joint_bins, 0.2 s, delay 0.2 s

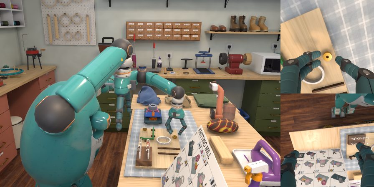R joints 119 88 -58 117 130 -112 -23, 307 -257 1218, 0 0 -100, 0 100 0, 126, tips 0 -75 146, 12 74 147, -12 74 147. L joints 97 57 -81 87 -83 83 29, 531 191 941, -1 0 -100, 93 -36 0, 32, tips 0 27 145, 12 -22 146, -12 -22 146. Torso joints 467. Base. Camera 435 -989 1540, -9 95 -30, 100 9 1

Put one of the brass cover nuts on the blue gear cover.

128 128 128 128 128 128 128 255 128 128 128 128 128 128 128 128 128 128 128 128 128 128 128 128 68 128 128 128 128 128 128 128 128 128 128 128 128 128
